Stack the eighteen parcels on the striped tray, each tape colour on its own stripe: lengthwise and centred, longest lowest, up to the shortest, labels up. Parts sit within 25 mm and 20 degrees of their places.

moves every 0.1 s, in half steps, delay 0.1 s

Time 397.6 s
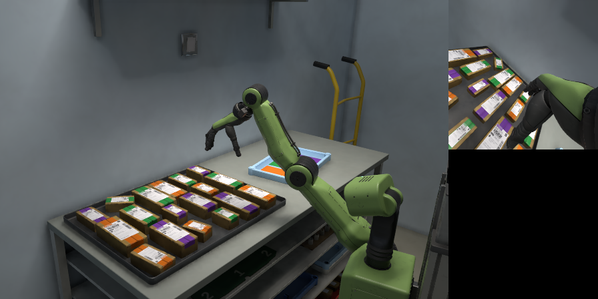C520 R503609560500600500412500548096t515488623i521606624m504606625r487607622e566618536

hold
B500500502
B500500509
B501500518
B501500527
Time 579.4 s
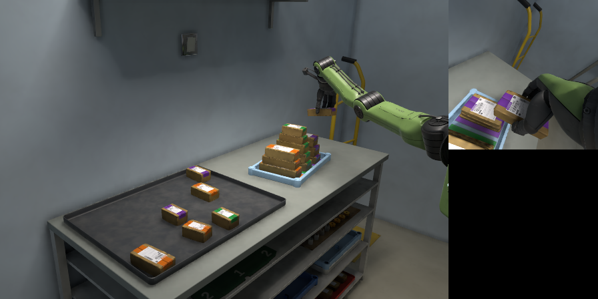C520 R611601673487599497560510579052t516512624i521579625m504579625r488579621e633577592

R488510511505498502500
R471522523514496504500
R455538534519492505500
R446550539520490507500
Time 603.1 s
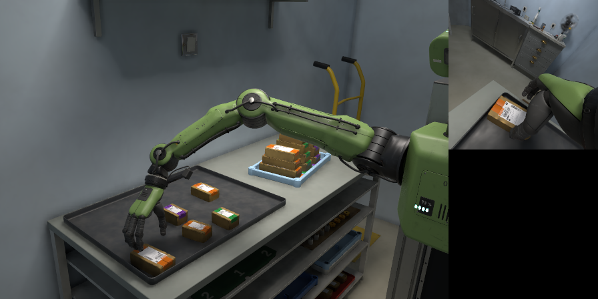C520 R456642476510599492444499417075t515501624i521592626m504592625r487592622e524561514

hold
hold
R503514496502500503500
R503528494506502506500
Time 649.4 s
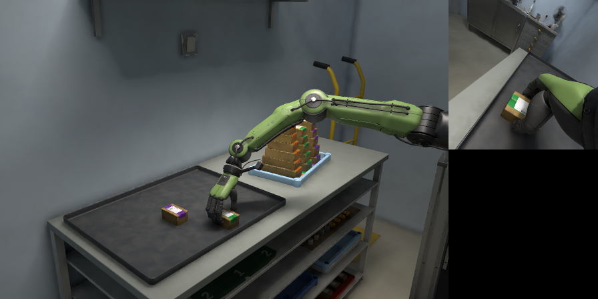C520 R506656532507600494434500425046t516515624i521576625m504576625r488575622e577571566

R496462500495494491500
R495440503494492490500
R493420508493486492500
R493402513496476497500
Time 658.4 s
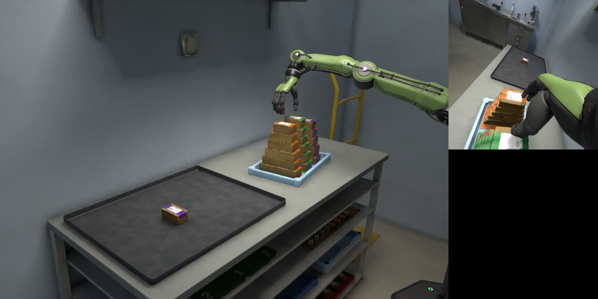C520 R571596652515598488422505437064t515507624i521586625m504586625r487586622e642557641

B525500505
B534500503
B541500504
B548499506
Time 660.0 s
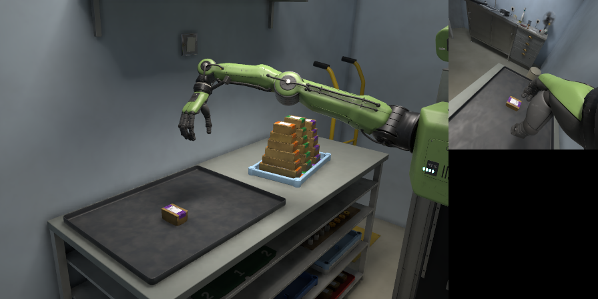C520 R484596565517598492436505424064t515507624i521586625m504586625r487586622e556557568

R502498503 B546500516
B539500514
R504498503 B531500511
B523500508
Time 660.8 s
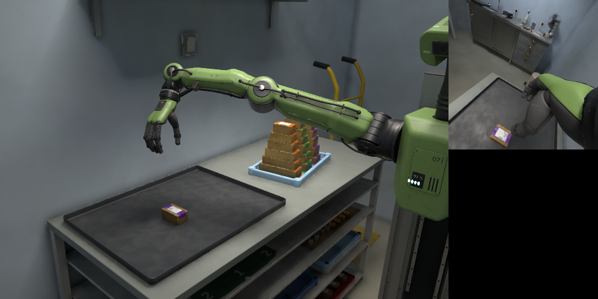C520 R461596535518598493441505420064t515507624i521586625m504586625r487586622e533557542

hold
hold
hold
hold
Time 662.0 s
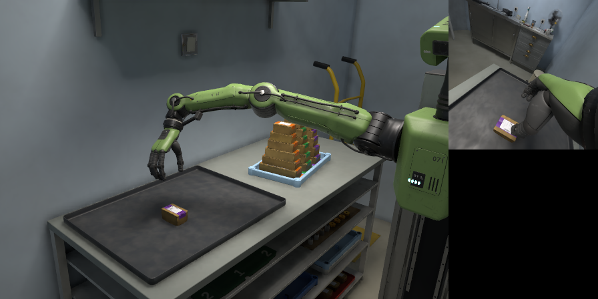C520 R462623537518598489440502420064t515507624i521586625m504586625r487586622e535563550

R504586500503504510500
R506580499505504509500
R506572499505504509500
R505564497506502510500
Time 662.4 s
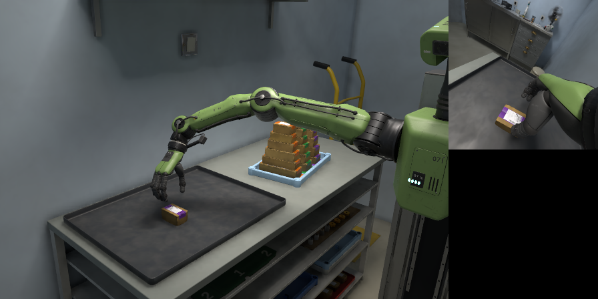C520 R463639537513599491438501422064t515507624i521586625m504586625r487586622e537568555

R504554495506502510500
R504546495507502508500
R503538496507502508500
R503530498504502507500
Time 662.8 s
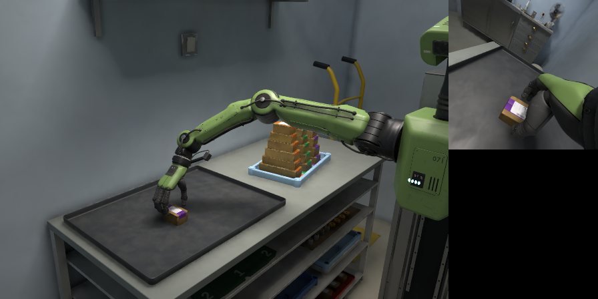C520 R464652537505600496436500423064t515507624i521586625m504586625r487586622e538570557

R503520498503502505500
R502512499
R502506499
hold
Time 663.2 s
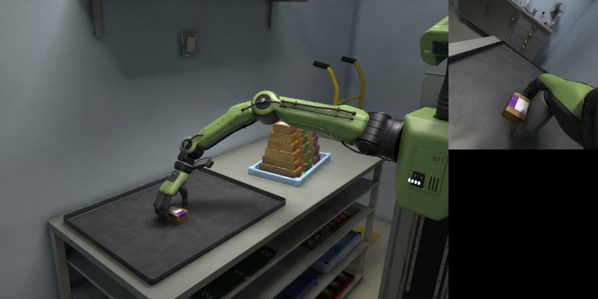C520 R464656537502600498436500423064t515507624i521586625m504586625r487586622e538571558

R500500500
hold
Rt500506500i500496500m500496500r500496500
Rt500507500i500495500m500495500r500495500
Rm500495500r500495500
Rt500505500i500495500m500495500r500495500
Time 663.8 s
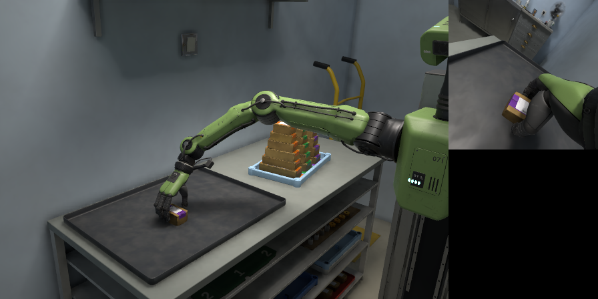C520 R464656537502600498436500423057t515511624i521583625m504583625r487583622e538571558

Rt500504500i500495500m500495500r500495500
Rt500504500i500495500m500495500r500495500
Rt500499500i500495500m500495500r500495500
Rt499500500i500499500m499500500r500495500
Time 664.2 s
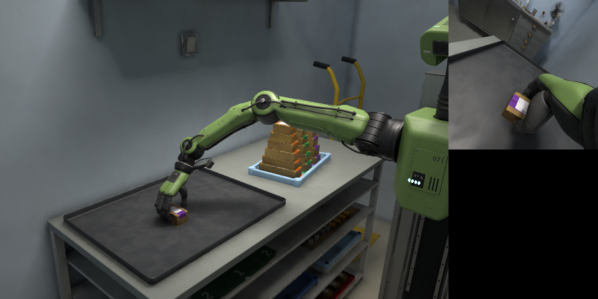C520 R464656537502600498436500423048t515515624i521578625m504578625r487578622e538571558

Rt500507500i500498500m500500499
Rt501515498i500496499m500499499r500499500
R500498500t501518497i500492498m500496499r500497499
R497488499499500498500t500515498
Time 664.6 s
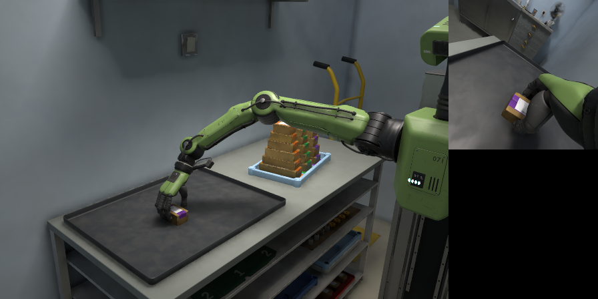C520 R464656537502600498436500423046t516515624i521577626m504577625r487575622e538571558

R497472499494498494500t500515498i500489499m500494500
R497448502493494492500
R496426505492488490500i500490499
R494408506494480494500m500496499
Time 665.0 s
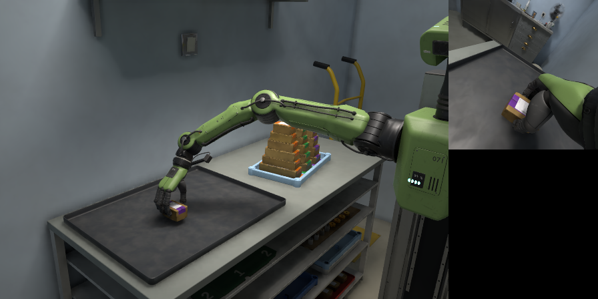C520 R464651537506600495437500422045t516516624i521576625m504575625r487575621e538570557

R495396507497474499500
R499390510499470503500
R504390511500468504500
R510392510501468506500t499517497
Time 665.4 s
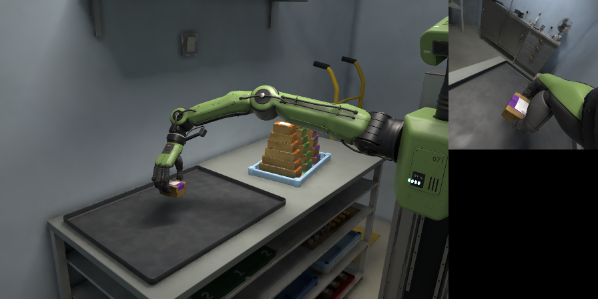C520 R463632538509599493449499414045t516516624i521575625m504575625r487575621e536566553

R515394510504468507500
R518400508504470507500
R520410507503474505500
R521426504502480503500
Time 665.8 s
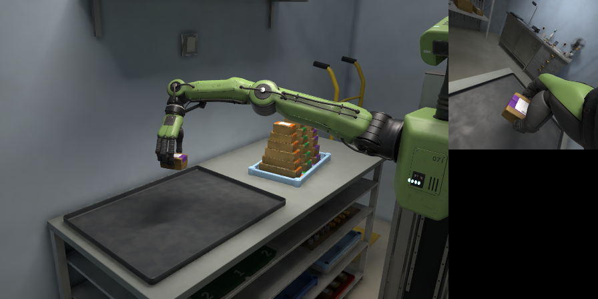C520 R465607541504600497473498404045t515516624i521575625m504575625r487575621e535561548

R518440504502484503500
R515458503502488503500
R510472501501492502500
R506486499500496500500
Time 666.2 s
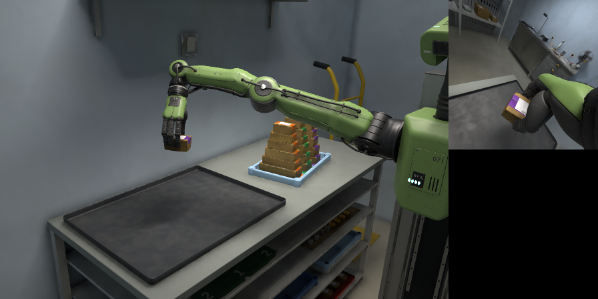C520 R468595542501600499485499401045t515516624i521575625m504575625r487575621e534558545

R502494499500498500500
hold
R500500500
B499500500
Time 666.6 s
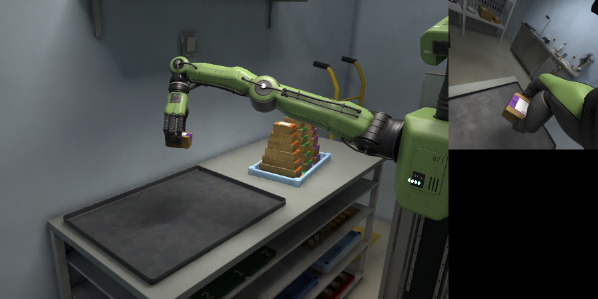C520 R469592542500600499488499401045t515516624i521575625m504575625r487575621e534557545

B493500500
B481500500
B467500499
B454500497
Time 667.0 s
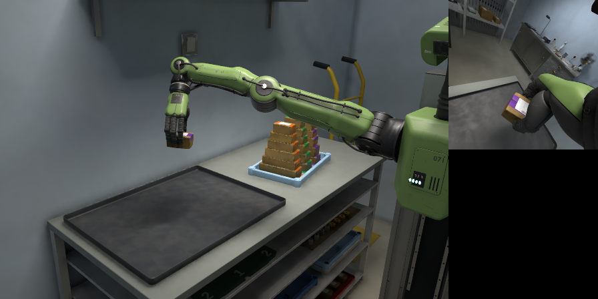C520 R471593543501600499488499401045t515516624i521575625m504575625r487575621e536557547

B445500497
B439500497
B437500497
B438500497
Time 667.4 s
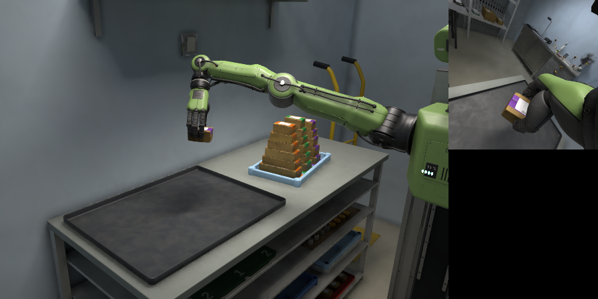C520 R487592560501600499487499401045t515516624i521575625m504575625r487575621e552557563

B442500497
B450500498
B461500498
B474500499
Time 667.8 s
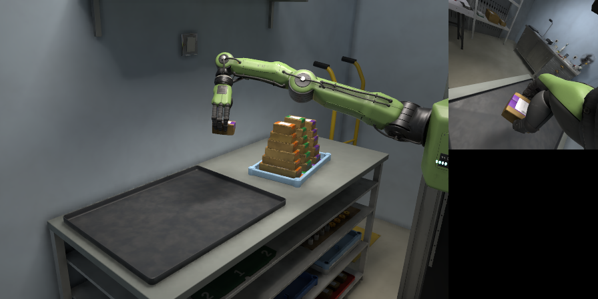C520 R506592579500600499486499401045t515516624i521575625m504575625r487575621e571557581

B488500499
B492500495
B485501484
B470501469
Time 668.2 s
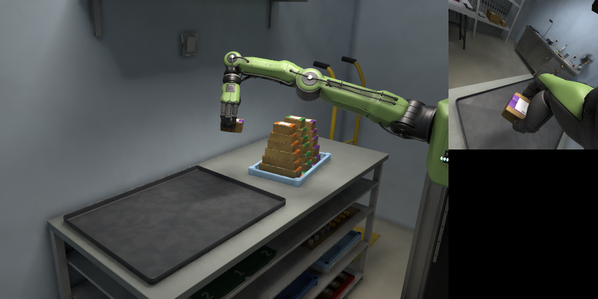C520 R511592585500600499486499401045t515516624i521575625m504575625r487575621e577557587

R510494513 B457502455
R511494512 B447503445
B440504438
R503498501 B437504436
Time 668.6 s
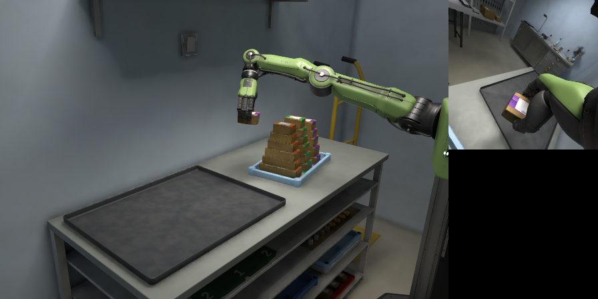C520 R532592619501600499474499404045t515516624i521575625m504575625r487575621e596558612

B437504436
B440504438
R498498497 B446503445
B456502455
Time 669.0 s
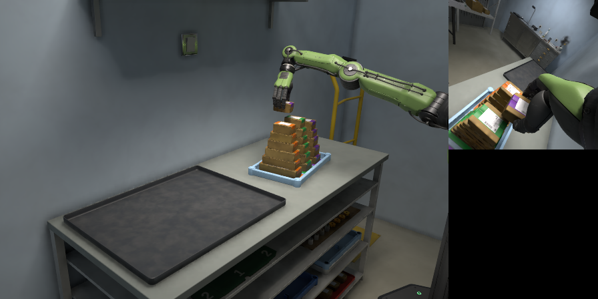C520 R573592665500600499456499410045t515516624i521575625m504575625r487575621e634558645

B468501467
R492500493 B481501480
hold
R492502493
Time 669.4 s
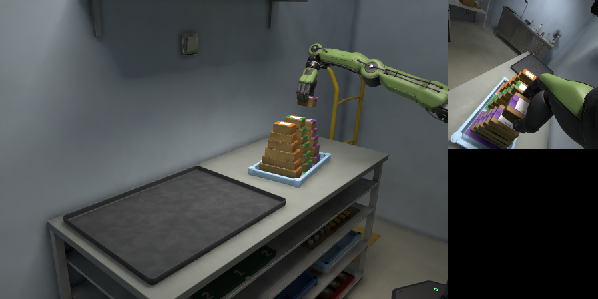C520 R599592686499600499446498416045t515516624i521575625m504575625r487575621e658558660

hold
hold
hold
hold
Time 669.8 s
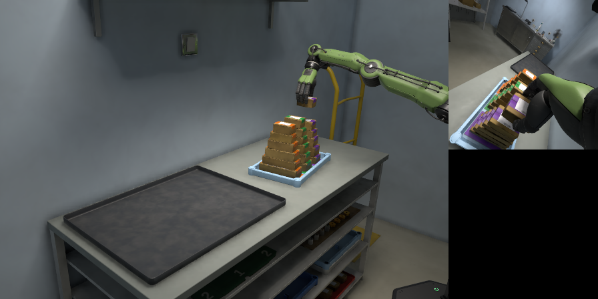C520 R597592685500600499447499415045t515516624i521575625m504575625r487575621e657557660

Rt499516497m501495498r501498500
hold
hold
R495520496
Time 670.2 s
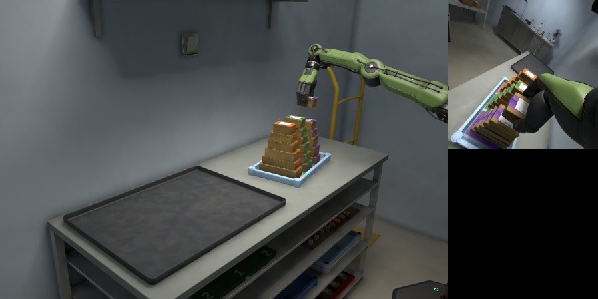C520 R597592686500600499446499416045t515516624i521575625m504575625r487575622e657557660

R491542491499498498500
R492554493498498497500
R495554496
R498548497
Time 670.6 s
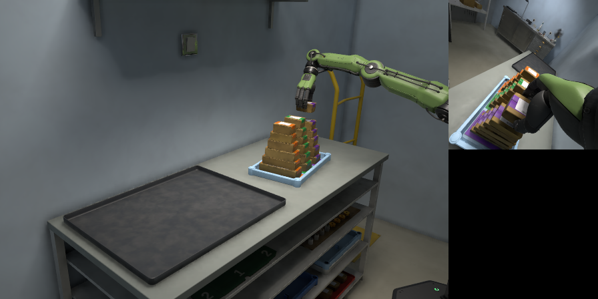C520 R596600685501600498447499415045t515516624i521575625m504575625r488575622e658559661

R499540498498500501500
R500528500
R500518500500500500500
hold
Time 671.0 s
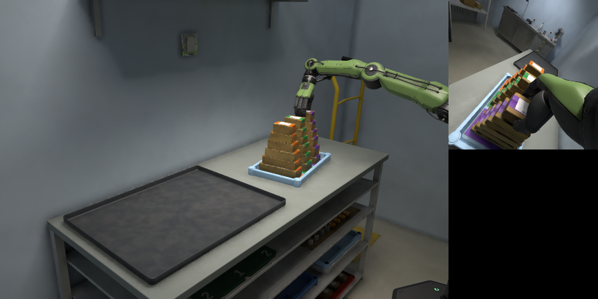C520 R596608684501600497447498415044t515516624i521575625m504575625r488575622e659561663

R500506500
Rt501517497
hold
Rt501512498i499494499m500497499r500498500
R500504500t500504500i500498500m500499500r500499500
Rt500499500i500501500m500501500r500501500
R500502500t500498500i500502500m500502500r500502500
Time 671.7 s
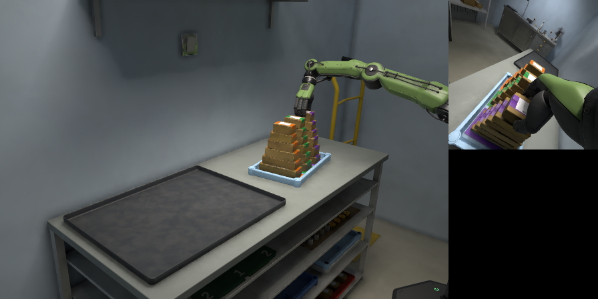C520 R596609684502600497447499415046t515515624i521576625m504576624r488576622e659561663

R501498502t500497500i500503500m500503500r500504500
R500484500t500496500i500504500m500504500r500505500
R502468499t500489500i500512500m500512500r500513500
R502450495t500482500i500519500m500519501r500520500
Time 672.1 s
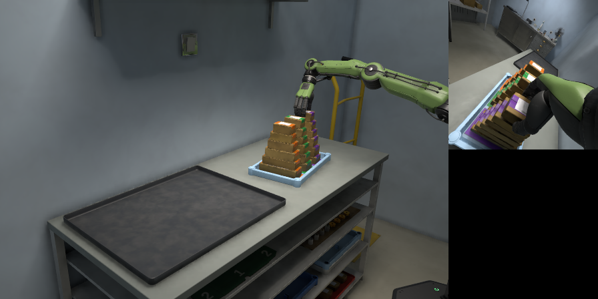C520 R596608684502600497447498415052t514512624i521579625m504579624r488579622e659561663

R501440486500496500500i500517500m500517501r500517500
R502440458494486497500
R508446432489478492500m500504500
R512456418487472489500i500501500
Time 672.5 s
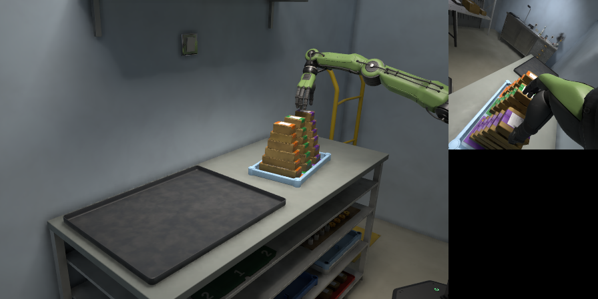C520 R596595678503600494453497412089t514494624i521599626m504598626r488599622e658557660

R514464414486472487500
R519468414486472487500
R521468415486472487500
R525472422487474489500
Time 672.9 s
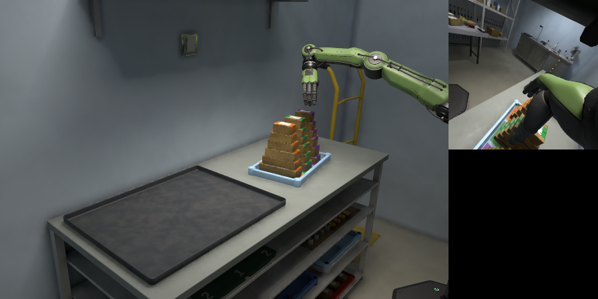C520 R599587660514598487472491404091t514494624i521599626m504599626r488599622e657549657

R526474431488476491500
R525478442492480493500
R522482453494484494500
R518488467495490496500
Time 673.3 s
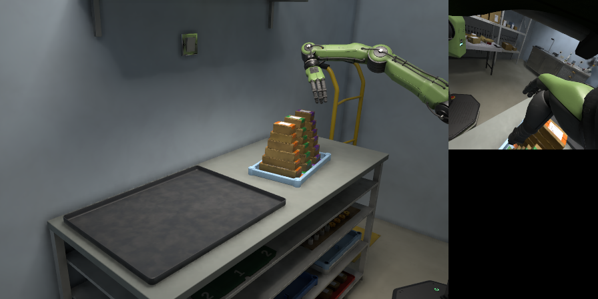C520 R604582647522596483486486402091t514494624i521599626m504599626r488599622e659542655

R512492477496492497500
R508496489
hold
hold
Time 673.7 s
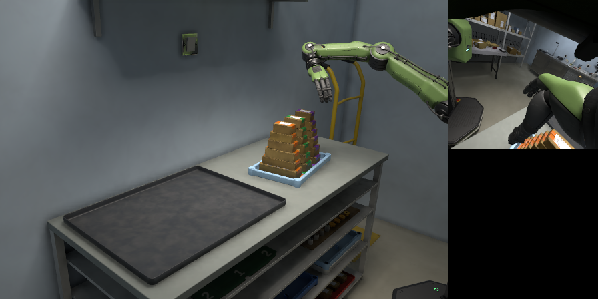C520 R607581642525595482492484402091t514494624i521599626m504599626r488599622e661540655

hold
hold
hold
hold
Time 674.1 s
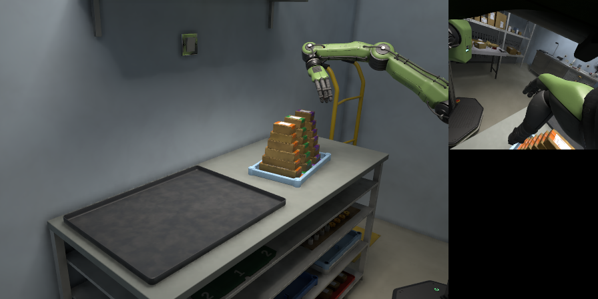C520 R607581642525595482492484402091t514494624i521599626m504599626r488599622e661540655

hold
hold
hold
hold
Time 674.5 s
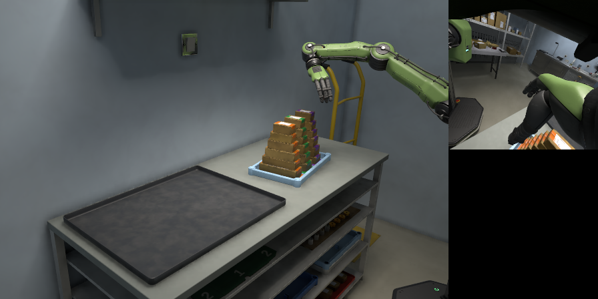C520 R607581642525595482492484402091t514494624i521599626m504599626r488599622e661540655

done
